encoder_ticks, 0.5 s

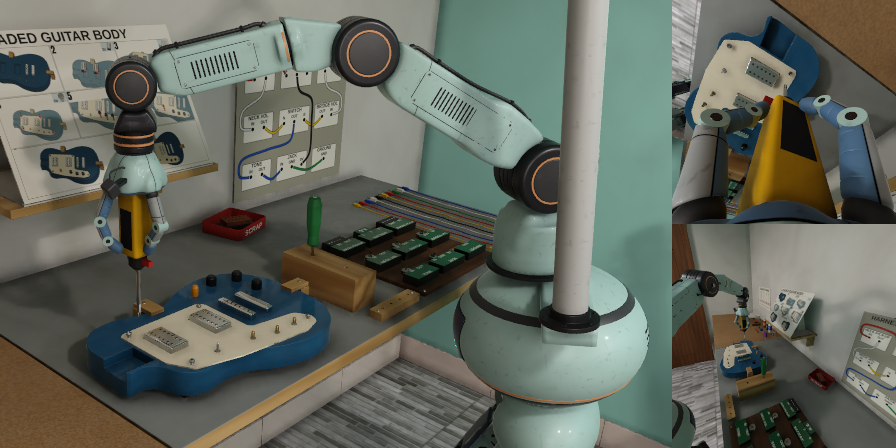R joints -25 48 52 -2 75 51, 580 281 163, -2 0 -100, 90 -43 -2, 39, tips 0 -25 145, 27 13 146, -25 13 146. Torso joints 290. Base. Camera 53 1299 626, 19 -92 -34, -97 -23 7
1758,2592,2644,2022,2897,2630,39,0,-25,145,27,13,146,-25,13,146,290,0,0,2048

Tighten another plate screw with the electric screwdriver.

1747,2632,2565,2027,2934,2645,24,0,-1,133,-5,-5,127,8,-3,126,290,0,0,2048
